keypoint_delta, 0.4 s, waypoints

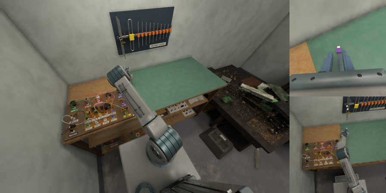R -170 689 833, 3 59 81, 100 3 -6, 23. Base. Camera 745, 0 78 62, 100 0 0

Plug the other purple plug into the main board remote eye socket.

R501532538503511492503511491 B500500500
